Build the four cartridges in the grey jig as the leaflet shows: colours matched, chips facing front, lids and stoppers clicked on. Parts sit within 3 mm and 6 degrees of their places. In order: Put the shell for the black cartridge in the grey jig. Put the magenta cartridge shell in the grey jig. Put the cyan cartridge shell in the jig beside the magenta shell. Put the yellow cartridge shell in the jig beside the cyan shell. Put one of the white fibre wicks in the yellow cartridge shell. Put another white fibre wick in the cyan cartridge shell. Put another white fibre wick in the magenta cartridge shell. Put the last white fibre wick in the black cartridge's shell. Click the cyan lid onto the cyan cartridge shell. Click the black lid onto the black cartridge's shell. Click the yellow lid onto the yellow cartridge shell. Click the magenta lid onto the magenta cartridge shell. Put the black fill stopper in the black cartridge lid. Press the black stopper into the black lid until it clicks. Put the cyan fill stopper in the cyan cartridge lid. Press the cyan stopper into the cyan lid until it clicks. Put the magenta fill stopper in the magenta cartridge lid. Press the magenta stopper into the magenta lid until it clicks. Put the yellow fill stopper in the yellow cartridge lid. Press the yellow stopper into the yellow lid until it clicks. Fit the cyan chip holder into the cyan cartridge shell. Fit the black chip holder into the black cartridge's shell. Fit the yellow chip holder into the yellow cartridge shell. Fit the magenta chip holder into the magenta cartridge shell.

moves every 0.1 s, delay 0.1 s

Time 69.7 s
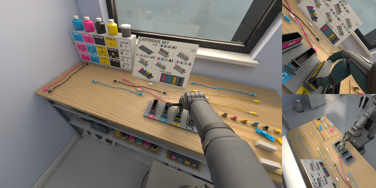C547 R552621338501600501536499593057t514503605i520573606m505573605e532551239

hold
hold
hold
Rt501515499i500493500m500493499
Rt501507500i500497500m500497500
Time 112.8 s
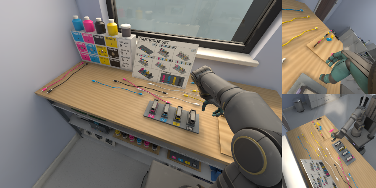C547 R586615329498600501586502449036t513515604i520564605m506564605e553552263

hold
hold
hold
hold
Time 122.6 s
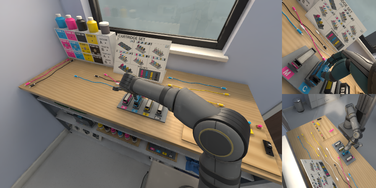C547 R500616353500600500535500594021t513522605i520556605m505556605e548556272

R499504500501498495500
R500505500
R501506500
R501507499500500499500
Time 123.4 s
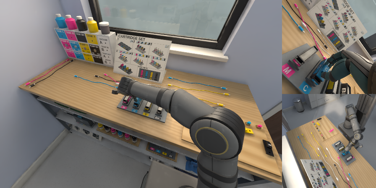C547 R500619353505600501534498594021t513522605i520556605m505556605e547557273

Rt503517495i499494498
R501500501500500500500m500493497
hold
R501500501500500500500
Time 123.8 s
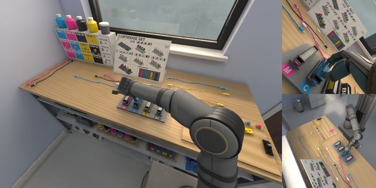C547 R500619353505600500534498594021t513523604i520557605m506557605e547557274

Ri499493499
R501500500t501512497
hold
Rt501510498i499494499m500493498
Rt501505499i500498499m500497499
R501499500t500500499i500501500m500501500
Rt500499500i500502500
Rt500499500i500502500m500502500
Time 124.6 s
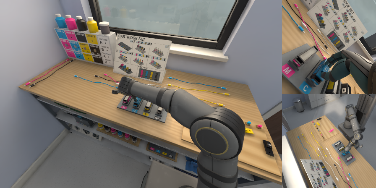C547 R500619353505600500534498594023t513521604i521558606m506557606e547557273

Rt500498500i500503500m500502500
Rt500496500i500504500m500505500
R502492499t500494500i500504500
R505484498t500496500
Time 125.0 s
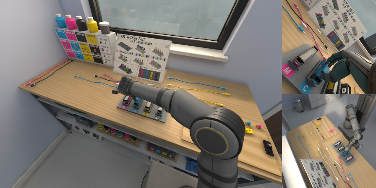C547 R500619353505600500534498594030t513519605i520561606m506561606e547557273

R519481492500502500500
R537482485500505500500
R556487478500511500500
R568491473499517500500m499500500
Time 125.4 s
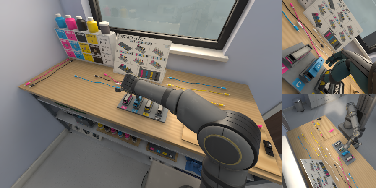C547 R507614350505600500536498593034t513516605i521563606m506563606e549554268

R574495471499522500500
R576497469499525501500
R577498469500527501500
R578499469500527501500
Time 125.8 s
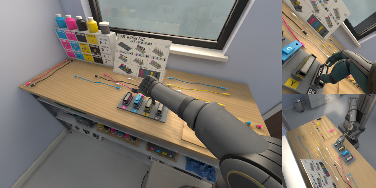C547 R529612341504600499556498583035t513516604i521563606m505563606e551549252

R578499469500528501500
R578500468500528500500
R578500468500527500500
R578500468500527500500
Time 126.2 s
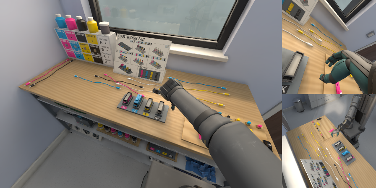C547 R554612331503600499578499562035t513516604i521563606m505563606e548547239

R578500469500527500500
R578500469500527500500
R577499469500527500500
R577499468500527500500
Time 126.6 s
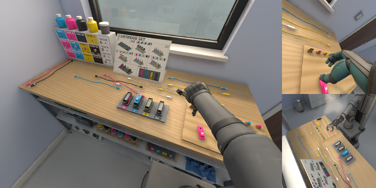C547 R578612321502600498593499537035t513516604i521563606m505563606e547548234

R577500468500527500500
R577500468500527500500
R578500469500527500500
R578500469501527500500
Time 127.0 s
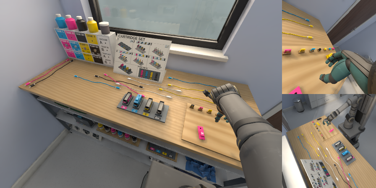C547 R602612311500600498600500508035t513516604i521563606m505563606e548548235

R577501469501527500500
R577503468501527499500
R577507468500526499500
R576511469500525499500
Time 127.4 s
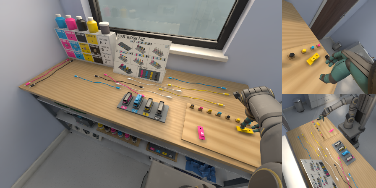C547 R626612302499600500598501479035t513516604i521563606m505563606e554547242

R569520472500520499500
R560528476500515499500
R542532483500509499500
R525531490
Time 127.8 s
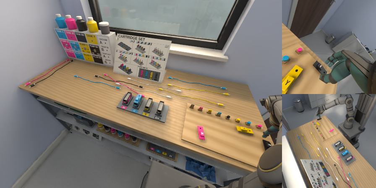C547 R648619293499600500591500458035t513516604i521563606m505563606e566549250

R512522496
hold
hold
hold
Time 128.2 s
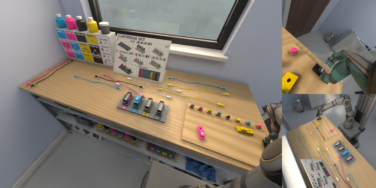C547 R652625291500600500590500456035t513516604i521563606m505563606e570551253

hold
hold
hold
R500500501
R499500501
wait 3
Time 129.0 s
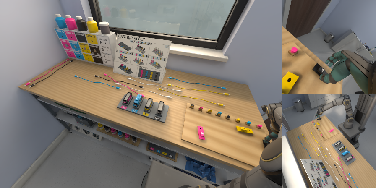C547 R652626291500600500590500456035t513516604i521563606m505563606e571551253

R500506501t500502500i499497500m500498500
R500511501i499498500
R500513501t500509499i499495499m500495499
R500511500t500501500i500498500m500499500
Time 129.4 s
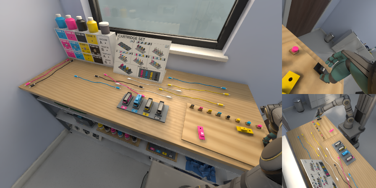C547 R652628291500600500590500456031t513517605i520561606m505561606e571551254

R501507500t500508499i500495499m500495499
R501504500t500499500i501500500m501500500
hold
Rm500501500
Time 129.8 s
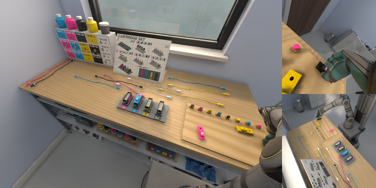C547 R652630291500600500590500456023t513522604i520558605m505558605e572552254

Ri500501500
hold
Rt500502500i500498500m500498500
Rt500504500i500496500m500496500
Rm500496500
Rt500504500i500496500m500495500
Rt500503500i500496500m500495500
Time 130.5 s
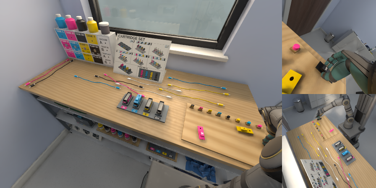C547 R652630291500600500590500456020t513523604i520556605m505556605e572552254

Rt500503500i500496500
Rt500503500i500496500m500495500
Rt500499500i500495500m501500500
Rt499500500i499500500m500499500
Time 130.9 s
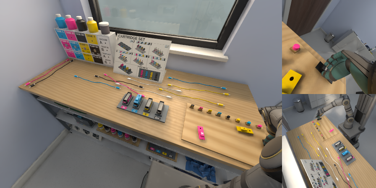C547 R652630291500600500590500456014t513525604i520552605m505552605e572552254

Rt500507498i499498499m500497498
Rt501514496i499496498m499494497
Rt502517495i499494498m499493497
R500498500i499493498
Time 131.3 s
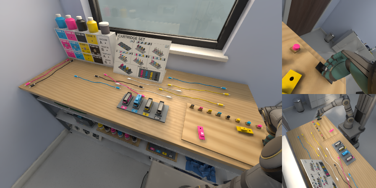C547 R652630291500600500590500456012t513526604i520551605m505551605e572552254

R500490500m500493497
R499480501500499500500m500492497
R490466505500494500500t501514495i499492497
R480457509500487500500
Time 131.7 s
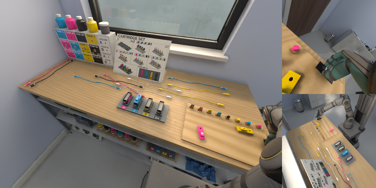C547 R652628291500600500590500456011t513527604i520551605m505551605e571552254

R467459514500476500500
R459468517500468501500
R454478519500462501500
R452485520500460501500
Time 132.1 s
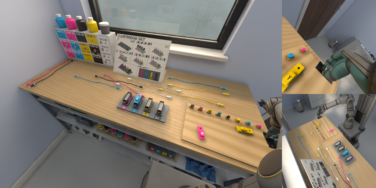C547 R643615295500600500597500476011t513527604i520550605m506550605e562548247

R452490520500459500500
R452494520500459500500
R452497520500459500500
R451498520500458501500
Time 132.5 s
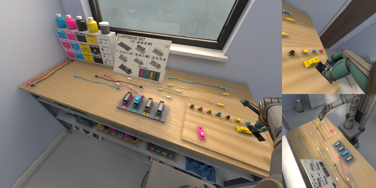C547 R628611301500600500598500520011t513527604i520550605m506550605e551547237

R451499521500458501500
R451499521501458501500
R452500521501458501500
R452500521501458501500
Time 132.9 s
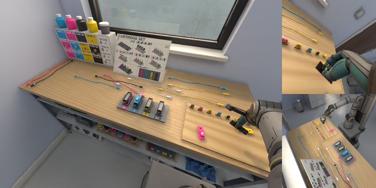C547 R612611308500600499579500561011t513527604i520550605m506550605e546548229

R452500521500458501500
R451500521500458501500
R451500521500458501500
R451500521500458501500
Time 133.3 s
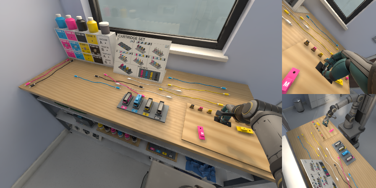C547 R597611314501600500544500590011t513527604i520550605m506550605e549549223

R451500521500458501500
R451500521500458501500
R451500521500458501500
R451500521500458501500
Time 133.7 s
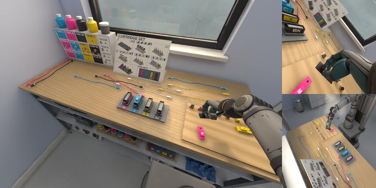C547 R581611320501600500499500600011t513527604i520550605m506550605e555549223

R451500521500458501500
R451500521500458501500
R451501521500459501500
R451501521500459501500
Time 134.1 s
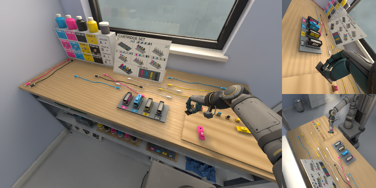C547 R566611327501600499455501589011t513527604i520550605m506550605e558548232

R450501522501458501500
R449502522501459501500
R446504523501463501500
R446507523500470501500
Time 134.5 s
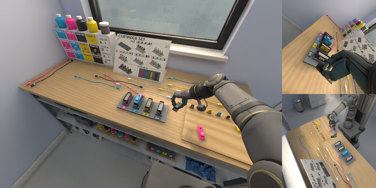C547 R550611334501600500420501560011t513527604i520550605m506550605e556548246

R456511518500480501500
R470514512
R484512506
R493507503
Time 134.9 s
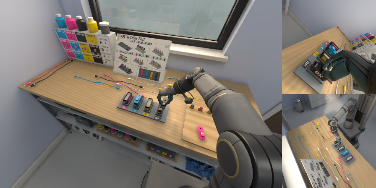C547 R535614340500600500407500537011t513527604i520550605m506550605e551550257

hold
hold
hold
hold
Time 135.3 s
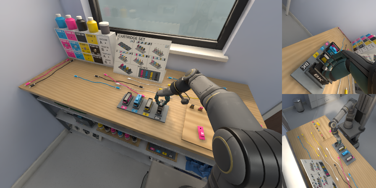C547 R533616340500600500407500536011t513527604i520550605m506550605e550550259

R501499500
hold
R502499500
hold
hold
R501499500
hold
hold
Rt502515495
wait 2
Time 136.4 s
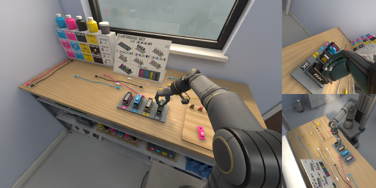C547 R533616340500600500407500536011t513527604i520550605m506550605e550550259

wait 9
R500501500501499500500
R500503500503497502500
R500505500
R501506500502498502500
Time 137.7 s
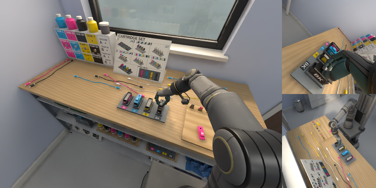C547 R533616340499600501406499535011t513527604i520550605m506550605e550550259

R501507500
R500507500
R500508500
R501508500
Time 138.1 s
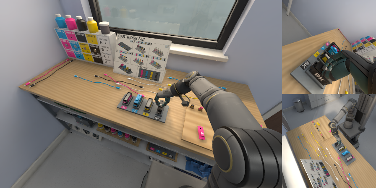C547 R533618341498600503406497533011t513527604i520550605m506550605e551551259

R501508500
R501509500
R501509500
hold
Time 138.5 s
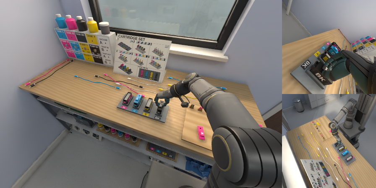C547 R533620341498600503406497533011t513527604i520550605m506550605e550551260

R501500501500500500500i499495498
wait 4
R501501500t501515495
Rt501510497i499496499m500495498
R501500500t500502500i500499500m500499500
Rt500499500i500501500m500501500
Rt500499500i500501500m500501500
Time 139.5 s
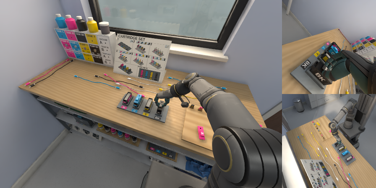C547 R533619341498600503406497533012t513526604i520551605m506551605e551551259

Rt500498500i500502500m500502500
Rt500498500i500503500m500503500
Rt500494500i500506500m500507500
Rt500495500
Rt500497500
hold
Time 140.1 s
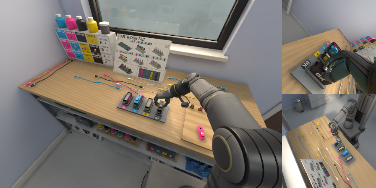C547 R533620341498600503406497533024t513521604i520557605m506557605e551551259

Ri500501500
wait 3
R501497500
R502490499
R508483498500501500500
R525481493500505500500
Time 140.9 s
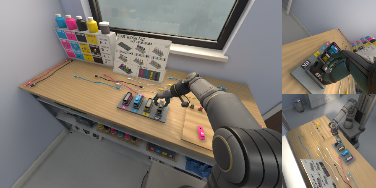C547 R533619341498600503406497533026t513520604i520559605m506559605e551550259

R544484488499511500500
R560489483499520500500
R570493480499527500500
R575496478499531500500
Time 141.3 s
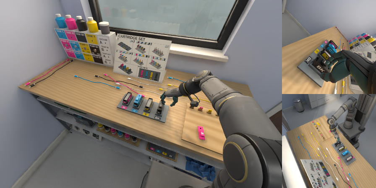C547 R544614338498600503410497543026t513520604i520559605m506559605e554549254

R577498478499533500500
R577499478499534499500
R577499478499534499500
R577499478499534499500
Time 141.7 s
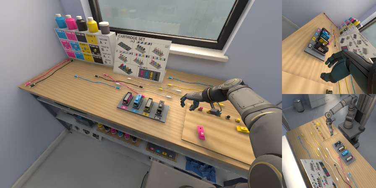C547 R568613331499600503430497571026t513520604i520559605m506559605e557548244

R578500478499534500500
R578500478498534500500
R578501478498534500500
R578502478499535500500
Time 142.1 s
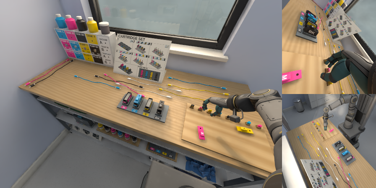C547 R592612324500600502461498592026t513520604i520559605m506559605e559548240

R577504478499535500500
R577508478499534500500
R574514479499532500500
R566523482499527499500
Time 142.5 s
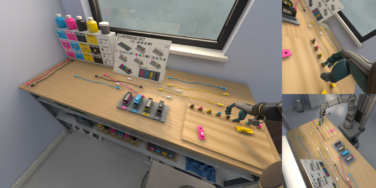C547 R616614317499600501498499600026t513520604i520559605m506559605e560548245

R553530485499520499500
R534531491500512499500e511508530
R519527495
R508517498
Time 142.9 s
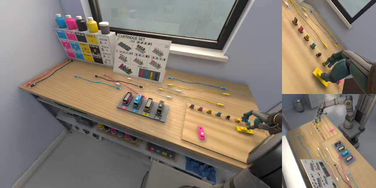C547 R634622312499600500523500597026t513520604i520559605m506559605e564550255

R503509499
hold
hold
hold
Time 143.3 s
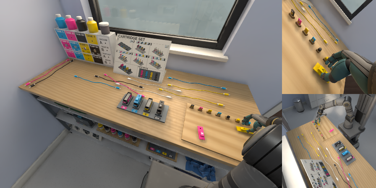C547 R636626311500600500525500597026t513520604i520559605m506559605e565551258

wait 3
R500500501
hold
hold
R500505501
R500510501
R500512501
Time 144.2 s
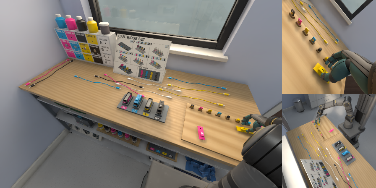C547 R636627311500600500525500597026t513520604i520559605m506559605e565551258

R500511501
hold
hold
hold
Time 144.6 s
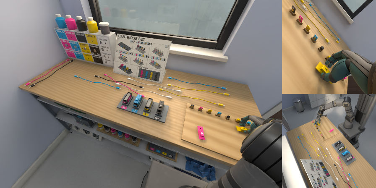C547 R636630312500600500525500597026t513520604i520559605m506559605e566552259

hold
Rt500502500i500498500m500497500
Rt500505500i500496500m500495500
Rm500495500
Rt500504500i500496500m500495500
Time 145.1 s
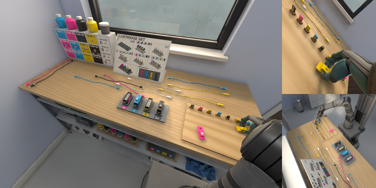C547 R636630312500600500525500597023t513521604i520557605m506557605e566552260

Rt500504500i500496500m500495500
Ri500496500m500494500
Rt500504500i500496500m500494500
Rt500499500i500496500m499500499
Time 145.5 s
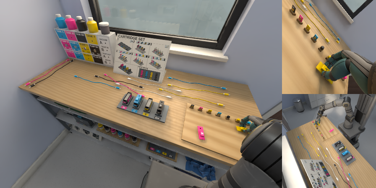C547 R636630312500600500525500597014t513525605i520553605m506551606e566552260

Ri499495500
Rt500507498i499499499m499495498
Rt501515496i499497499m500492498
Rt502520494i499495498m500490497
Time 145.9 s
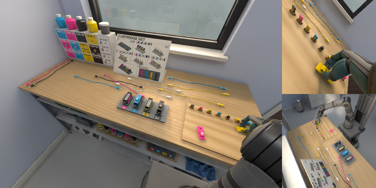C547 R636630312500600500525500597013t513524605i520550605m505550605e566552260

R500499500t501518494i499494498
R500491500i499493497
R499480501m499490495
R491465503500497500500
